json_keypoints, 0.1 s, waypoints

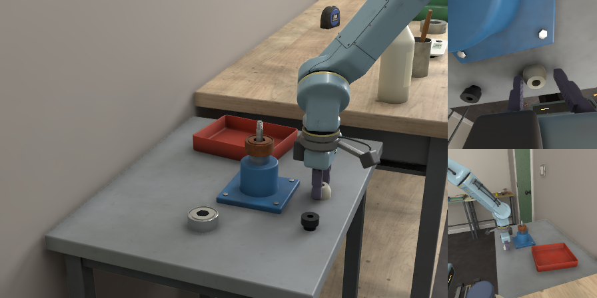R 504 186 20, 0 -1 -100, 0 -100 1, 47. Camera 262 1191 555, 35 -84 -41, -92 -38 -1
{"arm": {"points": [503.6, 187.3, 140.5, 504.1, 219.7, 20.2, 504.2, 152.7, 20.8]}}

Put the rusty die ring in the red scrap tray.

{"arm": {"points": [511.8, 189.8, 173.7, 512.4, 222.3, 53.4, 512.5, 155.3, 54.0]}}
